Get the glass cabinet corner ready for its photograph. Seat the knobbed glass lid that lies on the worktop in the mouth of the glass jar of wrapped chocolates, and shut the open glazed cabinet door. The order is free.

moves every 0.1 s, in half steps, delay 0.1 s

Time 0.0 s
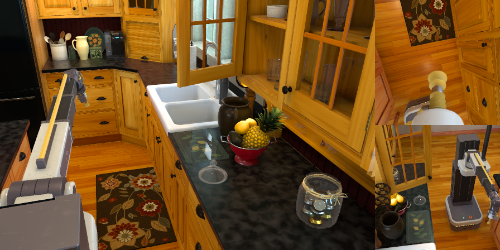C525 R369653644517591537592472527040e365612602

hold
R519488493498502496500
R547470484495506490500
R574452475492510483500
R589444470487514478500
R595440467489514477500
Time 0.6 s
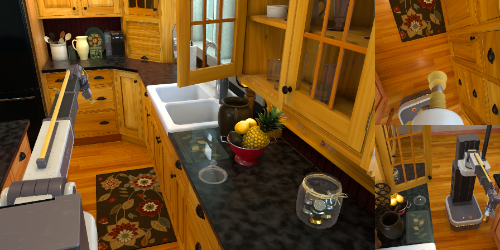C525 R382644640529591530590464523040e372605601

R597440468489514477500
R596440465489514477500
R595440467489514477500
R595440467487514476500
R595440467489514477500
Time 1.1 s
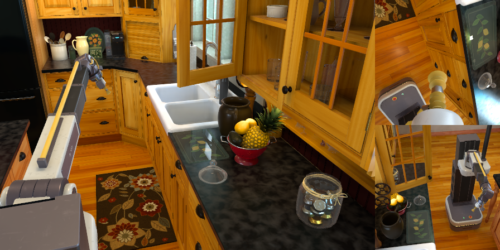C525 R409627631552584514583446517040e385594600

R595440467489514477500
R596440465489514477500
R595438467489514477500
R595440467489514477500
R595440467489514477500
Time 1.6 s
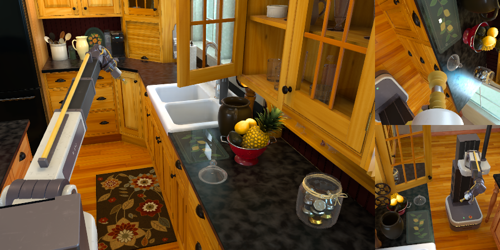C525 R432613623567574501573433513040e399585599

R596440465489514477500
R596440465490514475500
R595442464490514475500
R596442462491510480500
R594444461493506489500
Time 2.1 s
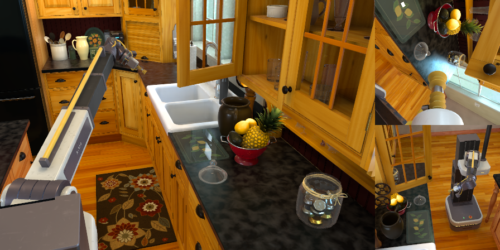C525 R459596613580558486559420512040e416578597

R594444457497504493500
R594448454
R594450450
R593454447
R588458441
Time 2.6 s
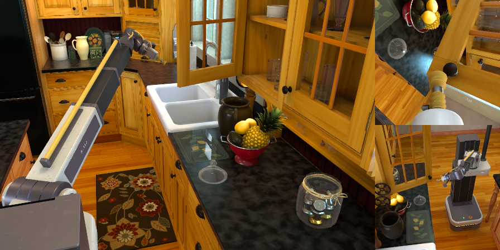C525 R481584602581556484558420512040e437567587

R581468437
R569478432498496499500
R557490434498490499500
R555498428500484500500
R563498419500480500500
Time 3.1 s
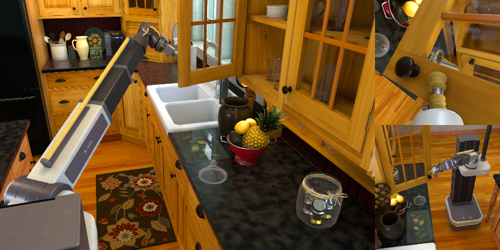C525 R500580583582556491557420517040e451564570

R575498415500478500500
R581500421500476500500
R585502430501476498500
R589500435501476498500
R595500441500476500500
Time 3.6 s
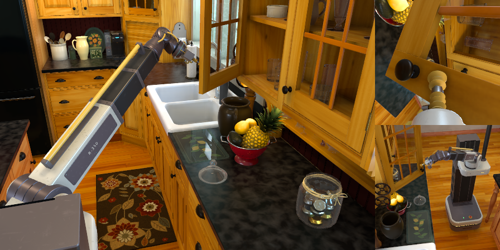C525 R520580566583556507552419527040e469565544

R598498447500476500500
R603500455500476500500
R605500463500478500500
R608500470500478500500
R611500476500476500500
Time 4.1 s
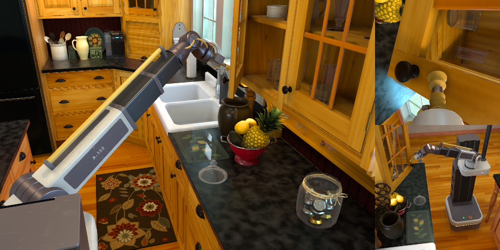C525 R547580555579556524546419538040e493564528

R611500483500476500500
R610500492500476500500
R603500500500478500500
R594500503500480500500
R579498509501482498500
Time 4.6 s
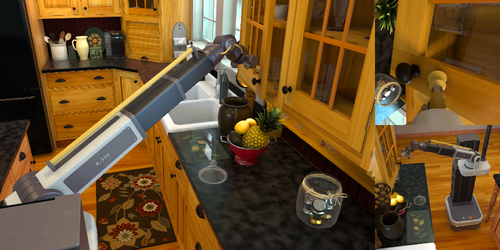C525 R576580554572556540536420547040e521563521

R565498509501486498500
R549500509500490500500
R537502509
R522500506500496500500
R511498502
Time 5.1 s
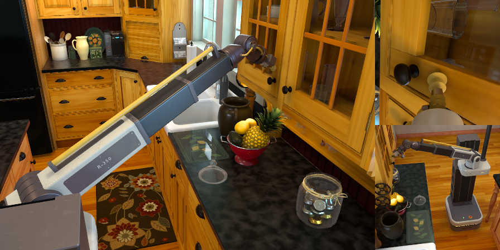C525 R586580556569556545533419549040e533563521

hold
hold
R497504501
R471512494499500502500
R440522487498500503500
R417540482500500504500
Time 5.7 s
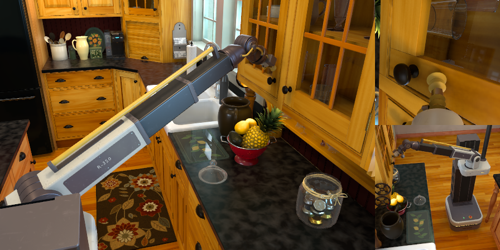C525 R582581555569556546533420549040e528565519

R410556482499498506500
R413572485500498507500
R421576487500498507500
R424582486499498506500
R427588488498498508500
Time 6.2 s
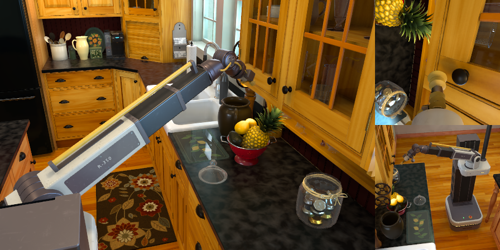C525 R561597550565560546537422550040e509580514

R432588492499498509500
R435590491499498509500
R439592493499498506500
R439596493499498506500
R443596493500498507500
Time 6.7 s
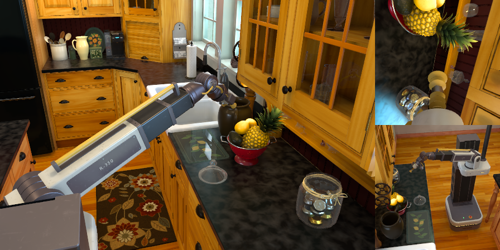C525 R544621548561564547540425552040e495599510

R446598493499498509500
R447600495498496508500
R448600497498496508500
R453600497499498506500
R457602497500498507500
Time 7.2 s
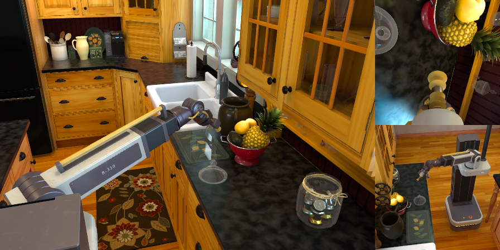C525 R530646547555569547544428554040e484619507

R461606499499498509500
R465608500499498509500
R471606501499498506500
R477602503499498506500
R488586504
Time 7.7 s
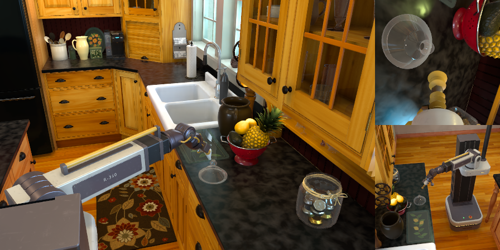C525 R521674546550572548547431555040e478641506

R497566505
R500536504
R499514502
R500500500
hold
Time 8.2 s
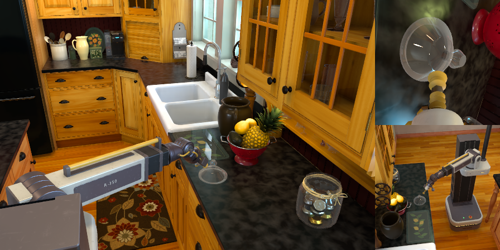C525 R520685547549573548548432555040e478648507

hold
hold
R507522507500500500460
R515542514
R518548516
R515536514
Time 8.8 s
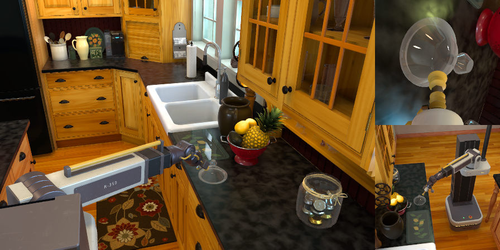C525 R522692549549573548548432555000e481653509

R510524511
R507514507
R504508505
R503506502
R502502501
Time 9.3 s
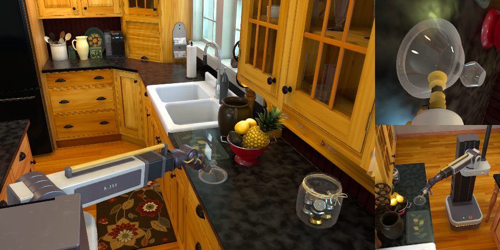C525 R524696551549573548548432555000e483656511

R500498500
R498488499
R499476497
R500462496
R504450493
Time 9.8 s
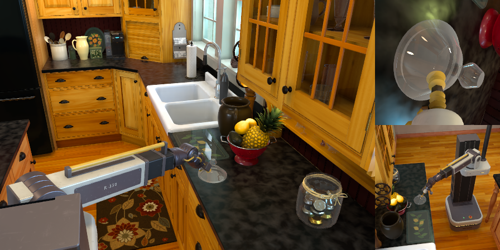C525 R524692551549573547548432555000e483653511

R512440488
R519436484
R526440481
R526448481
R517468487
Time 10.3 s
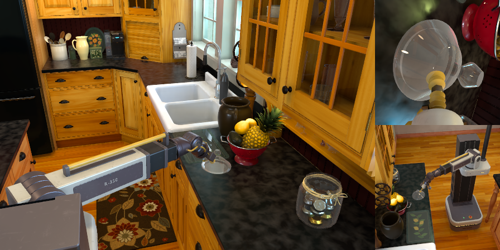C525 R529677547549573547548432555000e487641508

R508486495
hold
hold
R519488484501502498500
R544478466501506498500
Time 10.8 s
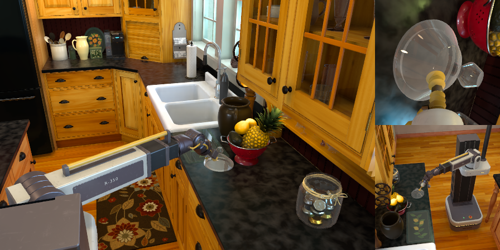C525 R531675546549573547548432555000e489639506

R565464451501510498500
R576456445501510498500
R579450443501512498500
R581448440501512498500
R580448441502512497500
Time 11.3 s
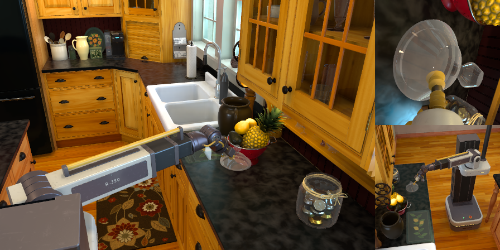C525 R551664532554573543553432550000e504631498

R580448441502512497500
R580452441502512497500
R584454439501512498500
R582460438501510498500
R585464437500510496500
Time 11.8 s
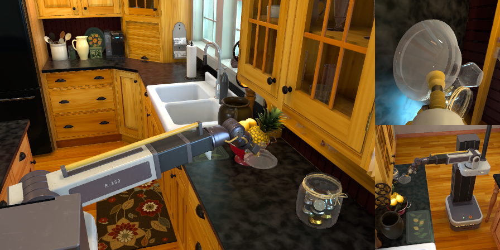C525 R572653517558572538557430544000e521621488

R585472437500512496500
R587478438502512497500
R589484435502512497500
R589490435502512497500
R588496437502510497500
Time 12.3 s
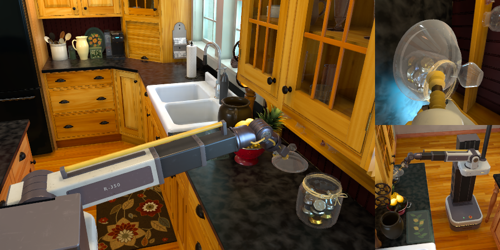C525 R595648500564570532559429537000e541617477

R587502438501508498500
R577506444
R565508451
R548506464
R533506473
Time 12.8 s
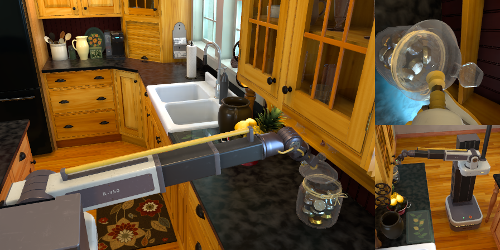C525 R614650487565570530561429535000e558619467

R516502486
R506498494
hold
hold
R498506499500500496500
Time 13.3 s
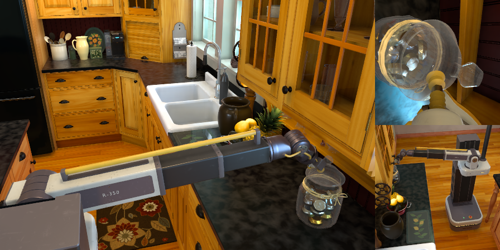C525 R616650485565570530561429535000e561619465

R498514499
R498518499
R500516500
R498516499
R498512499
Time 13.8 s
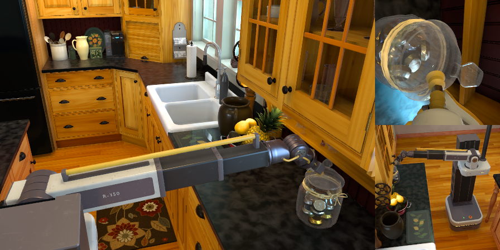C525 R616655485566569530559428535000e560623465

R500508500
R500504500
hold
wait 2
R500500500500500500530
R500498500
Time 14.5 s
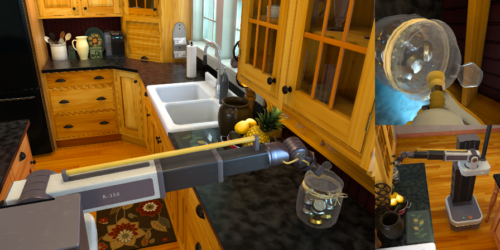C525 R616656485566569530559428535000e560625465

R498498499
R496496500
R490492496
R485486493
R471478487
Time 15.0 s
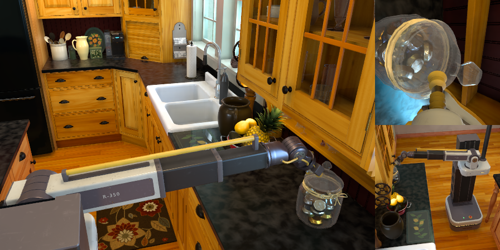C525 R615655485566569530559428535040e558623464

R458472481
R438466474
R427464467
R417464463
R415468462
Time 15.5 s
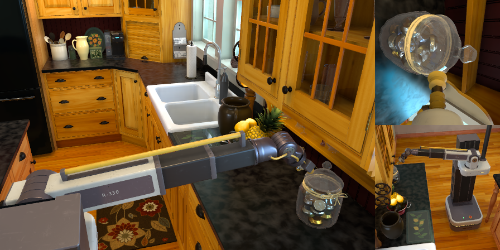C525 R601647478566569530559428535040e543616458

R424474468
R438482474
R469490486
hold
R500500500
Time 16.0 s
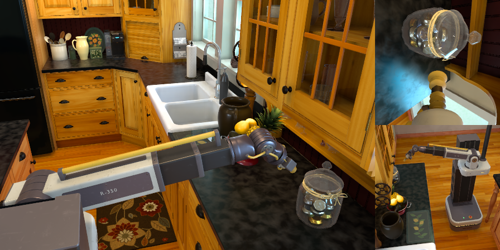C525 R586642471566569530559427535040e530613452

hold
hold
hold
hold
hold
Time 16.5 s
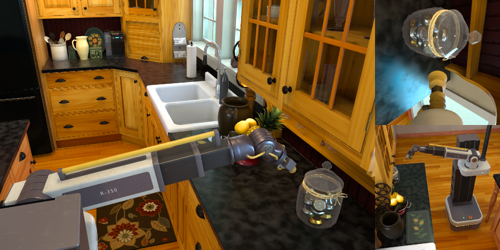C525 R586642472566569530559428535040e530613453

hold
hold
hold
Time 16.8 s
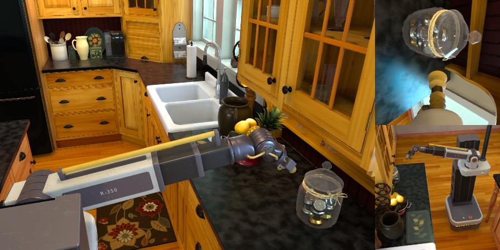C525 R586642472566569530559428535040e530613453

hold
hold
hold
hold
hold
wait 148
done
